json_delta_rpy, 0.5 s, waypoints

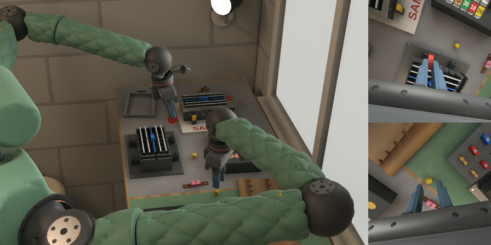R 645 -204 56, 0 0 -100, -96 -28 0, 28. L 746 80 133, 18 -11 -98, -53 -85 -1, 9. Base. Camera -450 -1016 1127, 64 55 -54, 66 -75 1

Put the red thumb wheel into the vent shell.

{"right": {"position": {"x": -0.7, "y": 0.7, "z": 0.7}}, "left": {"position": {"x": -122.4, "y": -52.0, "z": -6.6}, "rotation": {"roll": -0.5, "pitch": 0.3, "yaw": -6.3}, "grip": 0.00}}
